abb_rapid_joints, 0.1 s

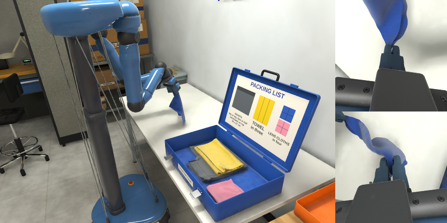R joints -25 -9 131 -12 -97 8, 427 -104 275, 46 -1 -89, 20 -97 11, 11. L joints -17 14 82 7 -81 -128, 553 46 143, 21 -19 -96, -55 79 -28, 2. Torso joints 837. Base. Camera -447 -1327 850, 49 76 -43, 82 -57 -7
T_ROB_R: MoveAbsJ [-24.8,-8.8,130.7,-11.7,-97.0,7.8], vmax, fine, tool0;
T_ROB_R: g_MoveTo 10.8;
T_ROB_L: MoveAbsJ [-16.8,14.1,82.2,6.8,-81.2,-128.0], vmax, fine, tool0;
T_ROB_L: g_MoveTo 1.6;
Set_torso [837.5];
Set_base [0.0,0.0,0.0];

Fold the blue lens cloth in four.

T_ROB_R: MoveAbsJ [-25.6,-9.1,132.0,-12.6,-98.8,5.1], vmax, fine, tool0;
T_ROB_R: g_MoveTo 6.1;
T_ROB_L: MoveAbsJ [-15.8,14.6,85.8,7.5,-84.2,-128.6], vmax, fine, tool0;
T_ROB_L: g_MoveTo 3.5;
Set_base [0.0,0.1,0.0];
